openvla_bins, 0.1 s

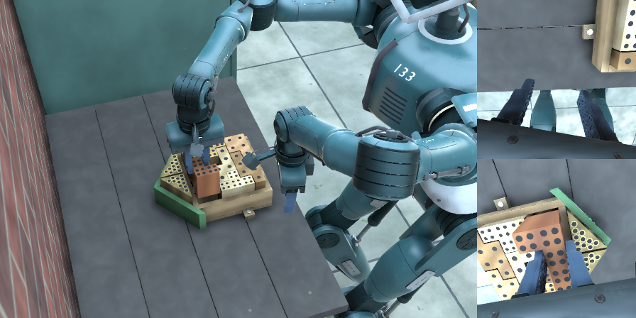R -88 13 1372, 0 68 73, -95 23 -22, 24. L 103 76 1341, 0 67 74, -6 -74 67, 56. Base. Camera 1147, 0 -68 -73

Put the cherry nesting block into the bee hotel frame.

128 130 130 128 128 128 3 128 128 128 128 128 128 130 128 128 128
